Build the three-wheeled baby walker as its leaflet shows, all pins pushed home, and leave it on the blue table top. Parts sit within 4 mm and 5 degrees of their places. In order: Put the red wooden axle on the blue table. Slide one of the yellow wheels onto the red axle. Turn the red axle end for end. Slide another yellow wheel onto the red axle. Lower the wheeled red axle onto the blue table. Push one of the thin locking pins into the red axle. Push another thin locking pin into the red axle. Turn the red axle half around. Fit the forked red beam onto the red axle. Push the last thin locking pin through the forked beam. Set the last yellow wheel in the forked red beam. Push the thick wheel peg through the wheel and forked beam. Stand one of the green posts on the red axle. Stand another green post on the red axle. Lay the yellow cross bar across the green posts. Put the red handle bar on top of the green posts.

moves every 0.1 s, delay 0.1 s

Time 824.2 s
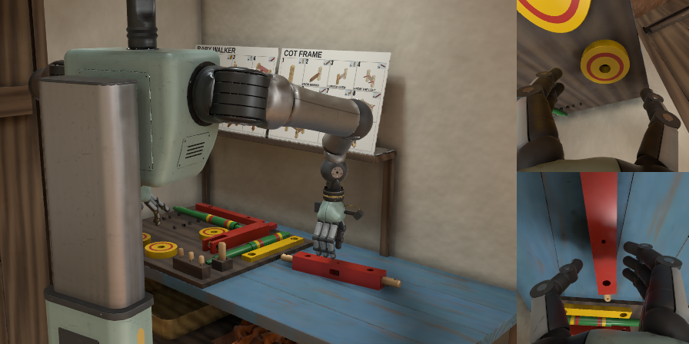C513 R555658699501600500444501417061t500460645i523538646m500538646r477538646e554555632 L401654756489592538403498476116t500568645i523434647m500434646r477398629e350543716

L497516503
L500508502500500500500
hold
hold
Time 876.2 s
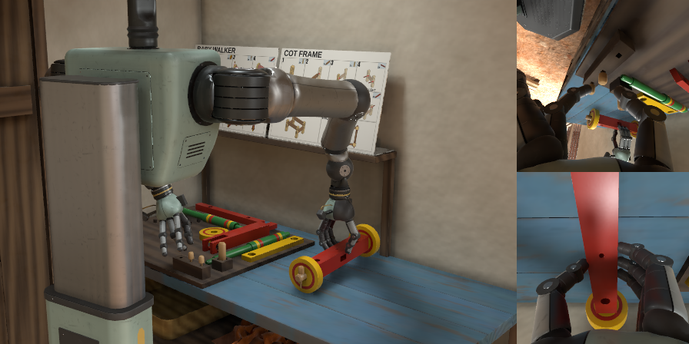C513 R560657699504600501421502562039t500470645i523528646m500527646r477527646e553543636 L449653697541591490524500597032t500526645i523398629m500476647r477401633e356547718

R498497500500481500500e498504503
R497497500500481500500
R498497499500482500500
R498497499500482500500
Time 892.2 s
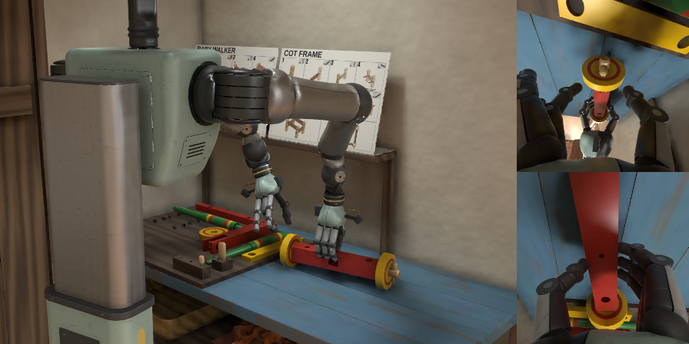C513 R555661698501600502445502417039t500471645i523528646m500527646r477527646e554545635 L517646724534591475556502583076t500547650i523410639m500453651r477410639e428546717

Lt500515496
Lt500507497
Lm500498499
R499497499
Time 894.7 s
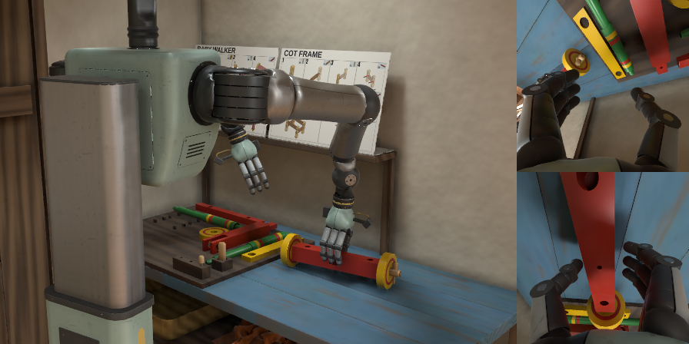C513 R560662695494600506445502417061t500460645i523538646m500538647r477538647e558546629 L498623746537592492484515598075t500551645i523458647m500458647r477457647e404537725

R518501487504500506500 L481512520497482500500t500496500i500505499m500505499r500504500
R518501488504500506500 L482518520498481500500t500501500i500501500m500501500r500501500e492511500
R518501488503500506500 L484524518498482500500t500497500e496513499
R518501488503500506500 L484531516497483500500i500501500m500500501r500501500
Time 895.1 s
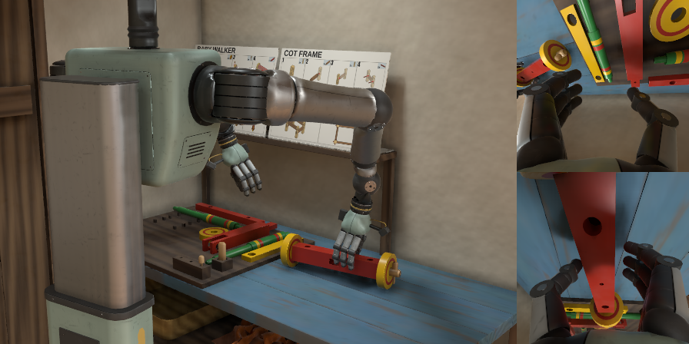C513 R568663690485598511445501417061t500460645i523538646m500538646r477538647e564548621 L491628756538593498457519588067t500546645i523461646m500461646r477460647e399540726

R517501488504500506500 L486539514497483499500t500488499i500506499m500505499r500506499
R515501489503500505500 L488544512498483499500t500499500i500499500m500499500r500499500
R512500491502500503500 L492544509499487499500t500499500i500498500m500499500r500499500
R506500495502500502500 L497539506499491499500t500501500m500497500
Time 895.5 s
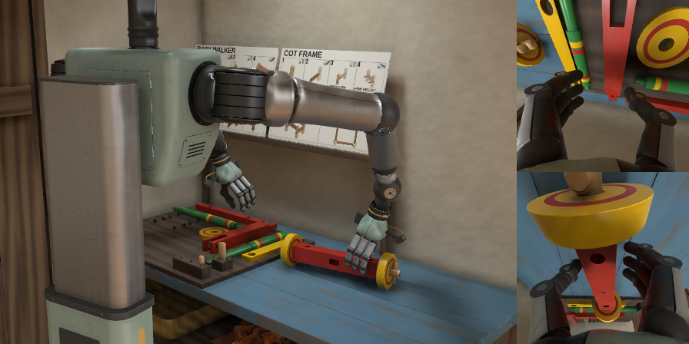C513 R576664685477596516445501417061t500460645i523538646m500538646r477538647e566549616 L485646763538593504436523573060t500540645i523463646m500463646r477463646e398551724

R502500497 L500530503r500499500
R500499498 L502518500
L501509499501499500500
L500502499
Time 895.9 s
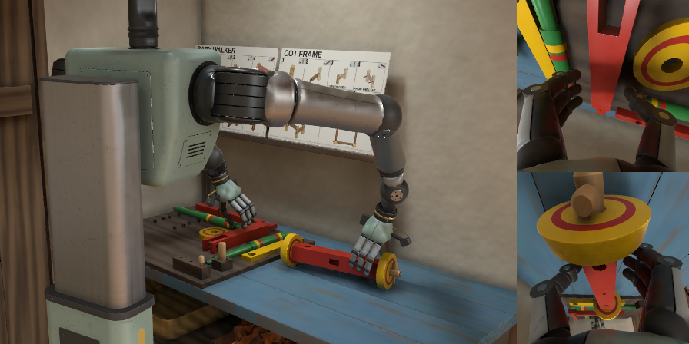C513 R577664684475595518445501417061t500460645i523538646m500538646r477538647e567550614 L485659765538592506430525567063t500541645i523460646m500460646r477461646e402559722

hold
hold
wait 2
R498499499
hold
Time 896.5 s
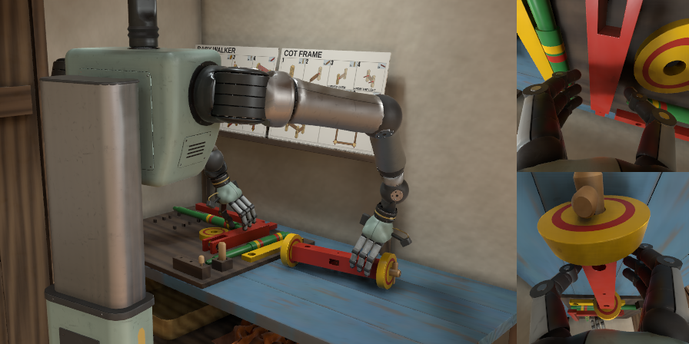C513 R577664684475595518445501417061t500460645i523538646m500538646r477538647e567550614 L485660765538592507429524567064t500541645i523460646m500460646r477461646e402559722

hold
hold
L499505499500501500500
L500512498500501501500
R499499500 L501515498
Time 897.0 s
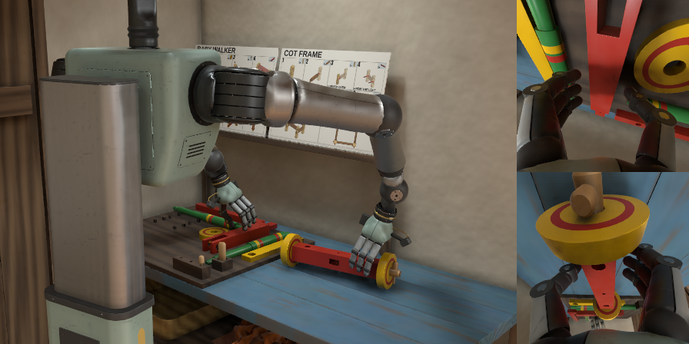C513 R577664684475595518445501417061t500460645i523538646m500538646r477538647e567550614 L485661765538592506430524567064t500541645i523460646m500460646r477461646e403560721

L502513499
L501509500
L501505499
L499502498
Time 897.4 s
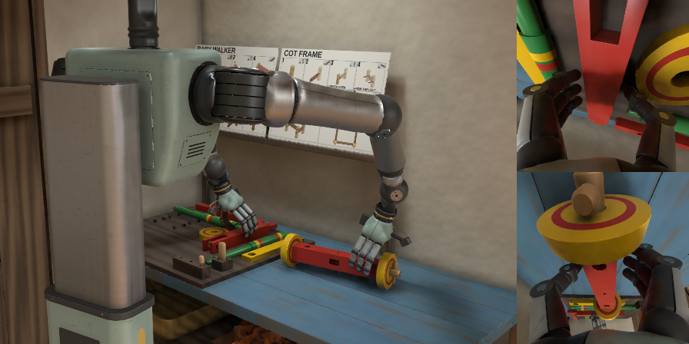C513 R577664684475595518445501417061t500460645i523538646m500538646r477538647e567550614 L486667765537593506430523567064t500541645i523460646m500460646r477461646e407563719

hold
L499499499
hold
Rt500502500i500498500m500498500r500498500 Lt500498500i500502500m500502500r500502500
Rt500505500i500495500m500495500r500495500 Lt500495500i500505500m500505500r500505500
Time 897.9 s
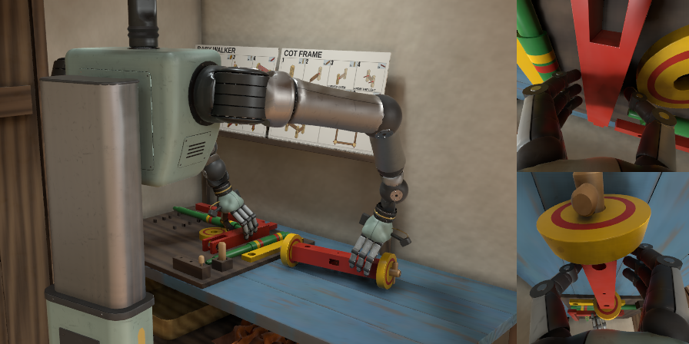C513 R577664684475595518445501417061t500460645i523538646m500538646r477538647e567550614 L486668765537593506430523567063t500541645i523460646m500460646r477461646e408564719

hold
Rt500505500i500495500m500495500r500495500 Lt500495500i500505500m500505500r500505500
Rt500505500i500495500m500495500r500495500 Lt500495500i500505500m500505500r500505500
Rt500505500i500495500m500495500r500495500 Lt500495500i500505500m500505500r500505500
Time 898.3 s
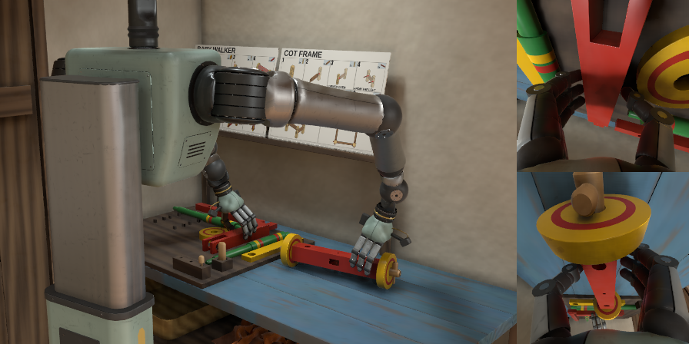C513 R577664684475595518445501417051t500465645i523533646m500533647r477533647e567550614 L486668765537593506430523567054t500537645i523466647m500465647r477466646e408564719

Rt500505500i500495500m500495500r500495500 Lt500495500i500505500m500505500r500499500
Rt500499500i500495500m500495500r500495500 Lt500495500i500505500m500505500r500499500
Rt500498500i500495500m500495500r500495500 Lt500500499i500505500m500501500
Ri500495500m500500499r500500499 Lt500496499i500502500m500502500r500503500
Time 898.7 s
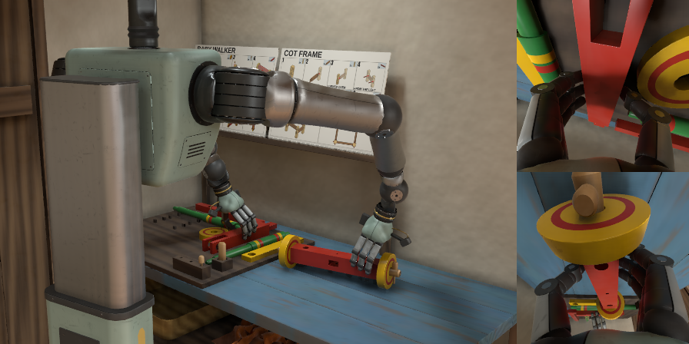C513 R577664684475595517445501417044t500467645i523528647m500528647r477529647e567550614 L486668765537593506430523567046t500533645i523470647m500469647r477466647e408564719

Ri500495500m500501500r500501500 Lt500486497i500506499m500507499r500508499
R499499499500500500500t500501500i500500499m500499500r500499500 Lt500477493i500511497m500512497r500512498
R499499499t500511498i500496499m500494499r500494499 Lt500475492i500513496m500514496r500513497
Rt500520495i500491498m500489498r500489498 Lt500475492i500514496m500515496r500514497
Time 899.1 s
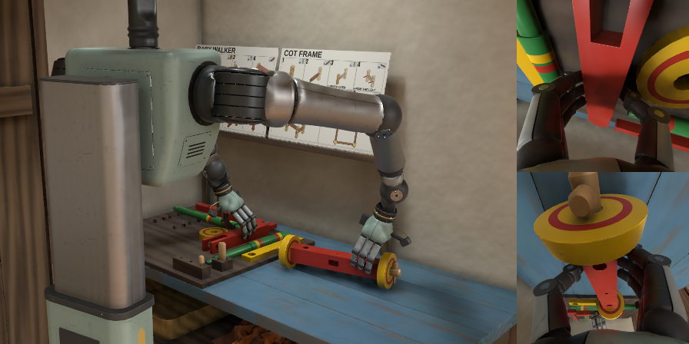C513 R577664684475595517445501417044t500466645i523526646m500527646r477528647e567550614 L486668765537593506430523567044t500531644i523471647m500470647r477468646e408564719

Rt500525492i500487497m500487497r500486497
Ri500487496r500486496
Rt500524492i500486496m500486496r500485496 Lm500514497
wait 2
L499492499
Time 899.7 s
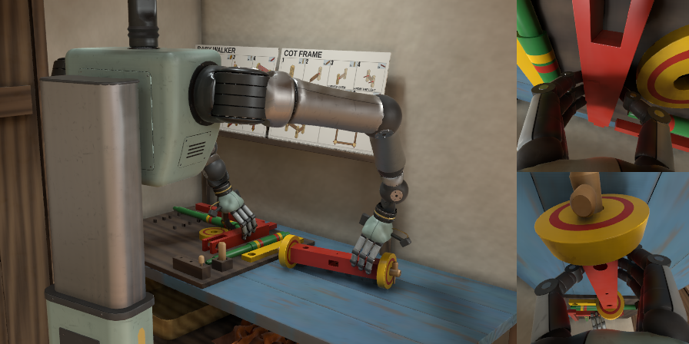C513 R577664684475595517445501416040t500469644i523525646m500526646r477527646e567550614 L486668765537593506430523567043t500531644i523471646m500470646r477468646e408564719

L499485498
L500474496
L501466491e490481508
L505461482e488479508
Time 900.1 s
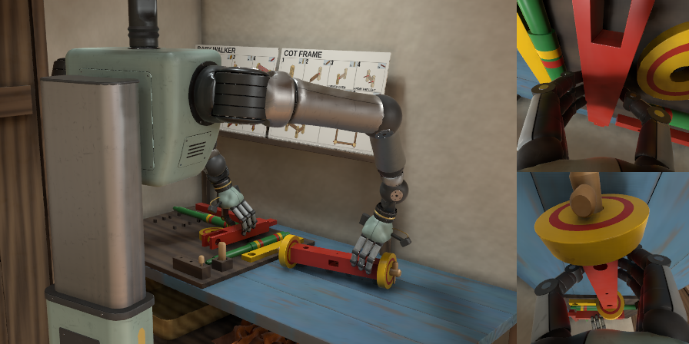C513 R577664684475595517445501416040t500469644i523525646m500526646r477527646e567550614 L486663764537593506430523567043t500531644i523472646m500470646r477468646e405561721

L509462471e489481506
L512464463500499500500
L514468458
L515474454500498500500
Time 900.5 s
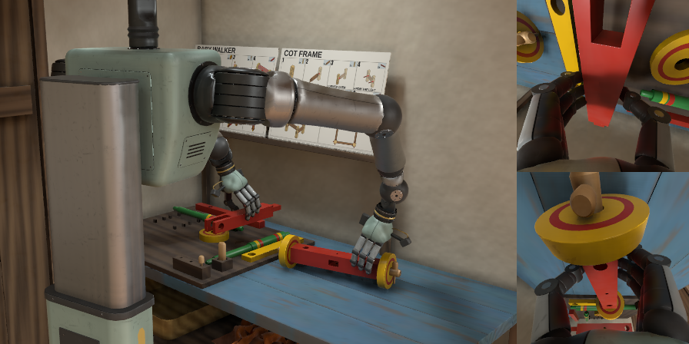C513 R577664684475595517445501416040t500469644i523525646m500526646r477527646e567550614 L490647753537593507429523567043t500531644i523472646m500470646r477468646e398552724

L516480453
L517485450500498500500
L518488448500498499500
L518493447500498500500e522502497
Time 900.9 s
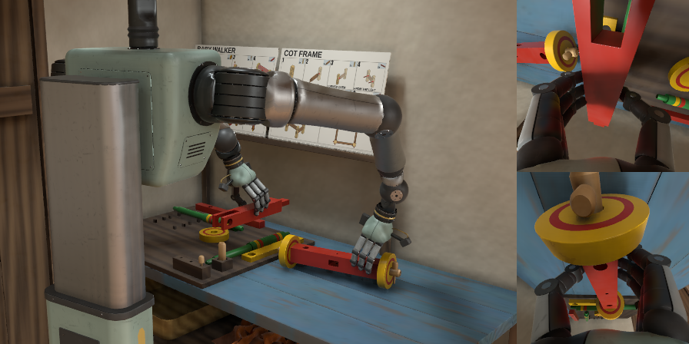C513 R577664684475595517445501416040t500469644i523525646m500526646r477527646e567550614 L497638733537593509427523565043t500531644i523472646m500470646r477469646e399551724

L518495448500498500500e526502496
L518498447500498500500e531505493
L517501448500497500500e532508491
L517504447500497500500e535511488
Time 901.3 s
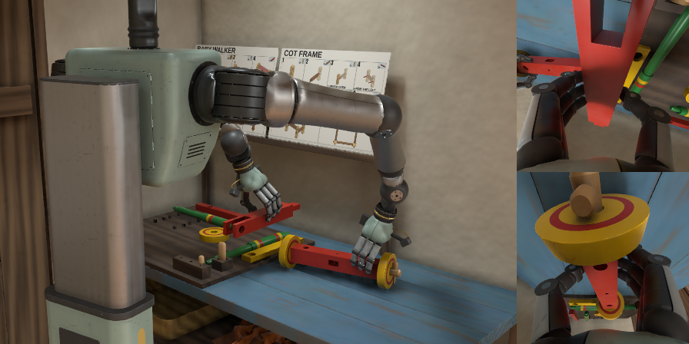C513 R577664684475595517445501416040t500469644i523525646m500526646r477527646e567550615 L505636710536593510425523562043t500531644i523472646m500470646r477469646e410552722

L516507448500497500500e537512485
L517509448500497499500e538512482
L517511449500497499500
L516515451501497500500
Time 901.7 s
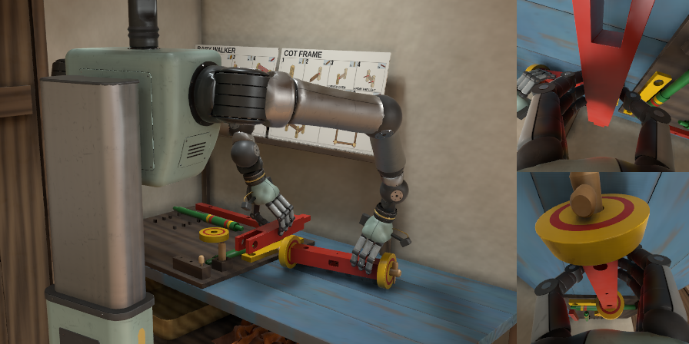C513 R577664684475595517445501416040t500469644i523525646m500526646r477527646e567550614 L513639687536592512422523559043t500531644i523472646m500470646r477469646e426557715

L516518452501497500500
L515523454501497499500
L513526457500497499500
L512531461500498499500
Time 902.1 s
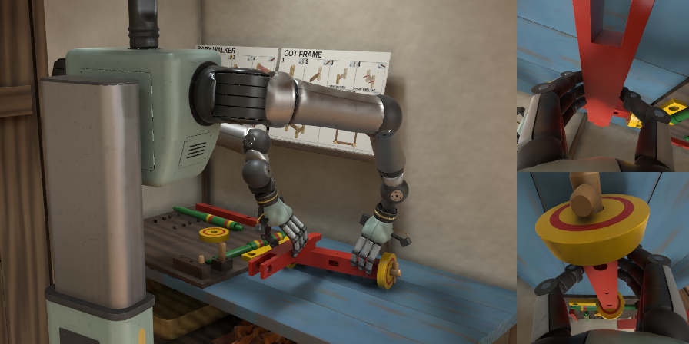C513 R577664684475595517445501416040t500469644i523525646m500526646r477527646e567550615 L521648666536592515419522555043t500531644i523472646m500470646r477469646e441565703

L512533465501498499500e521519468
L512528478501498499500e516513474
L512520491500498499500e510508483
L510509505
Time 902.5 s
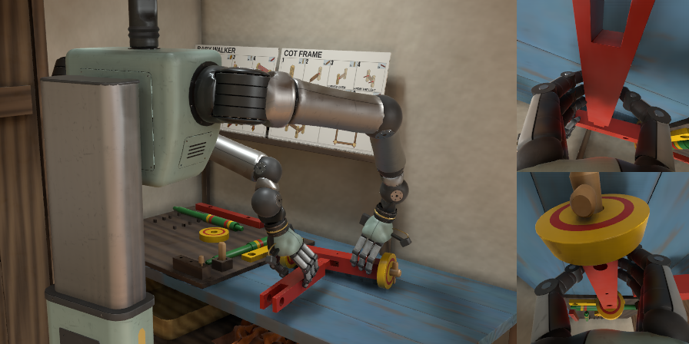C513 R577664684475595517445501416040t500469644i523525646m500526646r477527646e567550615 L527663651535592517418522552043t500531644i523472646m500470646r477469646e450574689

L507502511
L504498510
hold
hold
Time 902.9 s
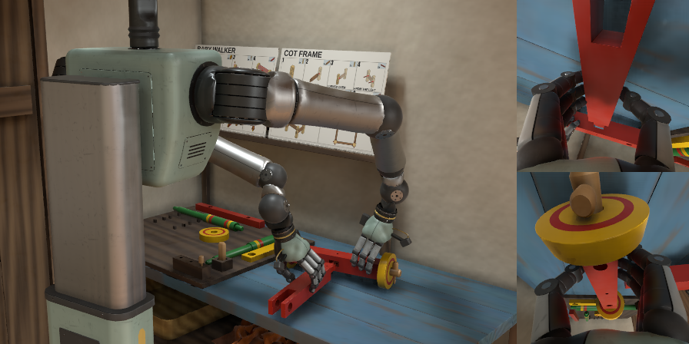C513 R577664684475595517445501416040t500469644i523525646m500526646r477527646e567550615 L531666654536592517417523551043t500531644i523472646m500470646r477469646e451574688

hold
hold
hold
L500498502500499500500
L501498503500499501500
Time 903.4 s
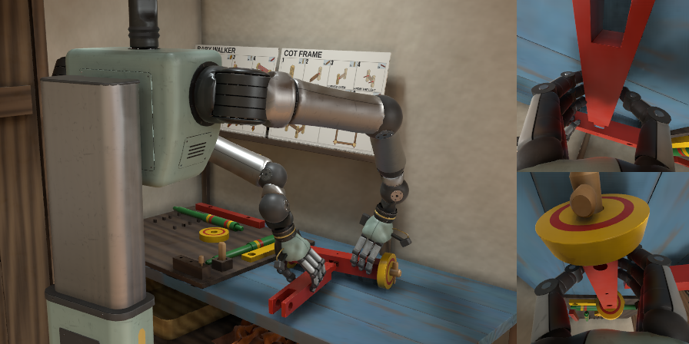C513 R577664684475595517445501416040t500469644i523525646m500526646r477527646e567550615 L531665654536592517417523551043t500531644i523472646m500470646r477469646e451574688

L502498503
L503498503
L503497504500499500500
L502497504
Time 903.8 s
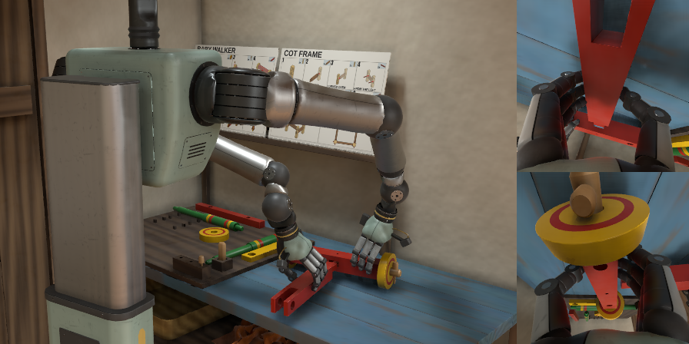C513 R577664684475595517445501416040t500469644i523525646m500526646r477527646e567550615 L532665656534592517417522551043t500531644i523472646m500470646r477469646e452573688

L501498504
L501498504500500500500
L502498505
L502498505
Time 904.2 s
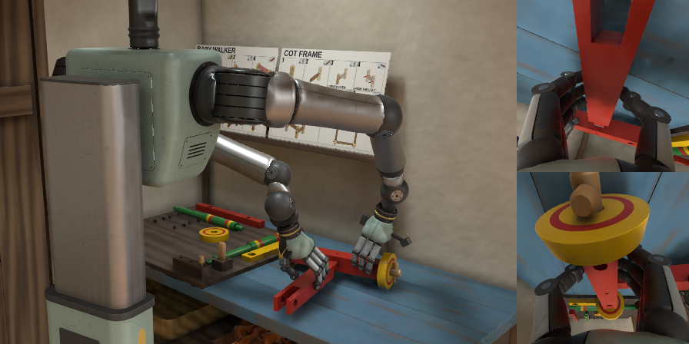C513 R577664684475595517445501416040t500469644i523525646m500526646r477527646e567550615 L533665658534592517416522550043t500531644i523472646m500470646r477469646e452573688

L501498504
L501498504
L501498505
L502498505
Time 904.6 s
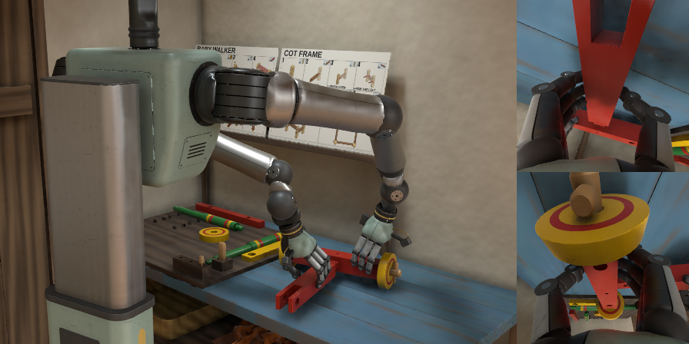C513 R577664684475595517445501416040t500469644i523525646m500526646r477527646e567550615 L535665660534593517416522550043t500531644i523472646m500470646r477469646e452572688

L502498505
L501498504
L501498504
L501498504
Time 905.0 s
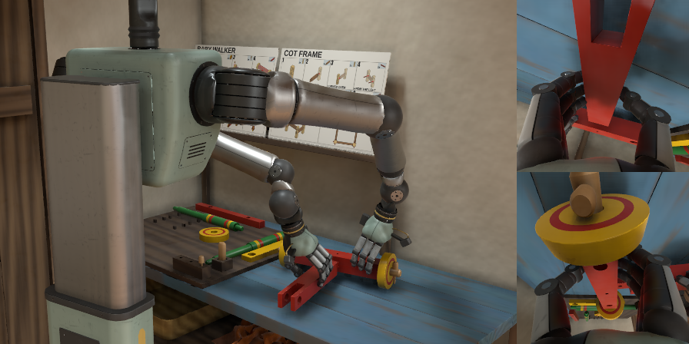C513 R577664684475595517445501416040t500469644i523525646m500526646r477527646e567550615 L536665662534593517416522550043t500531644i523472646m500470646r477469646e452572688

L501498504
L501498505
L502498505
L502498504
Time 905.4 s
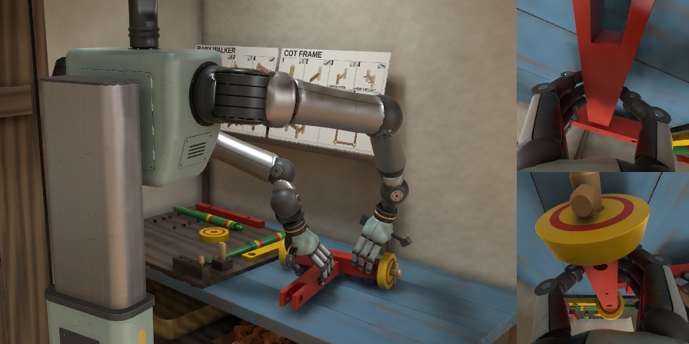C513 R577664684475595517445501416040t500469644i523525646m500526646r477527646e567550615 L537665664534593517416522550043t500531644i523472646m500470646r477469646e452572688

L501498503
L501498504
L501498505
L501498505
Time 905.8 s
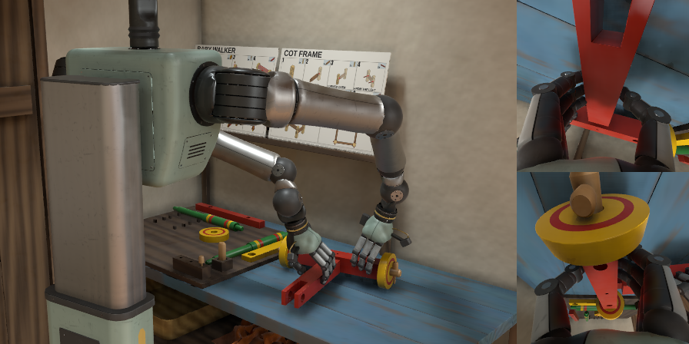C513 R577664684475595517445501416040t500469644i523525646m500526646r477527646e567550615 L539665666534593517416522550043t500531644i523472646m500470646r477469646e453571688

L501498505
L501498504
L501498503
hold
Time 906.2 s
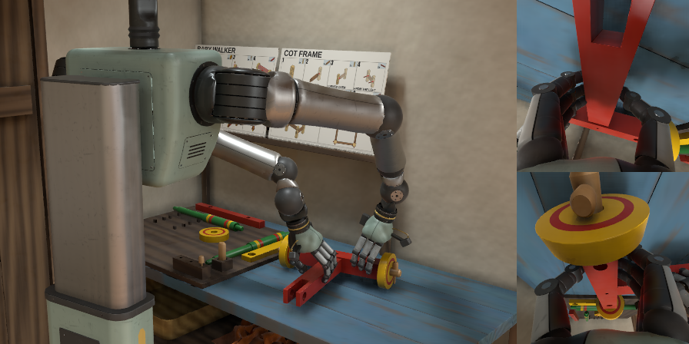C513 R577664684475595517445501416040t500469644i523525646m500526646r477527646e567550615 L540665669534593517416522550043t500531644i523472646m500470646r477469646e453571688

hold
hold
hold
L499499500501500499500
R498498499502500499500 L499500500502500499500
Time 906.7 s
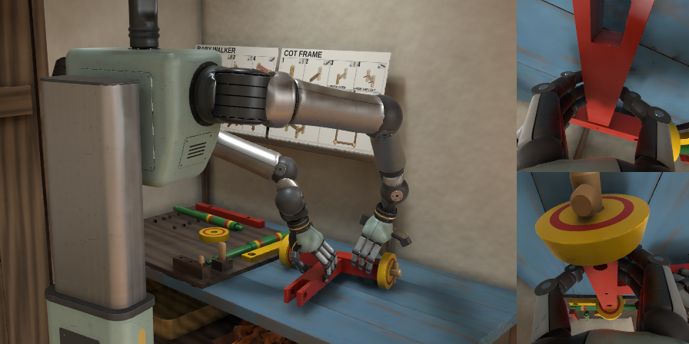C513 R577664684475595518445501417040t500469644i523525646m500526646r477526646e567550615 L540665669534592517416522550043t500531644i523472646m500470646r477469646e453571688

R498498499503500498500 L498501500503500499500
R498498498503500498500 L498502499503500498500
R498498499503500498500 L498503499503500498500e502499498
R498498499503500498500 L498502500503500498500
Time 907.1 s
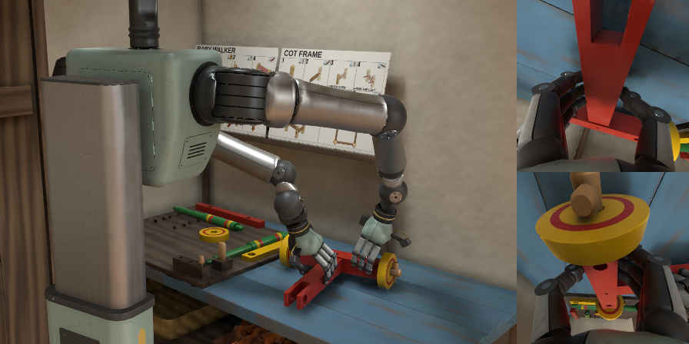C513 R577664684477595521445505417040t500469644i523525646m500526646r477526646e568550612 L540667669536591521416521551043t500531644i523472646m500470646r477469646e453571687

R498498499503500499500 L499501500503500498500
R498498499502500499500 L499501500
L499500499501500499500
R498498499
